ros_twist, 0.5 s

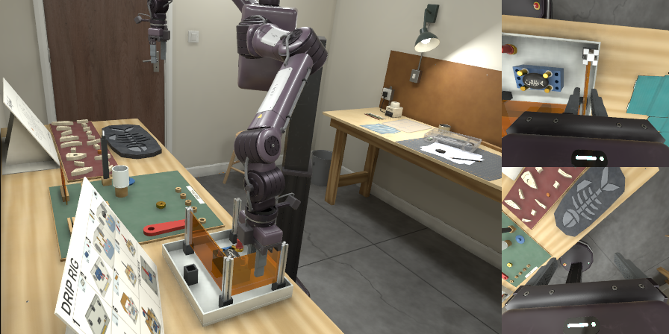R 504 -182 393, 0 0 -100, 0 -100 0, 110. L -24 729 102, 0 0 -100, -58 81 0, 20. Base. Camera -58 1468 655, 8 -92 -39, -99 -12 8

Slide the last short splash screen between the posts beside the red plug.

right_twist: {linear: {x: 0.000, y: 0.000, z: 0.000}, angular: {x: 0.00, y: 0.00, z: 0.00}}
right_gripper: {position: 0.110}
left_twist: {linear: {x: 0.002, y: 0.001, z: 0.043}, angular: {x: 0.00, y: 0.00, z: 0.00}}
left_gripper: {position: 0.020}
cmd_vel: {linear: {x: 0.000, y: 0.000}, angular: {z: 0.000}}
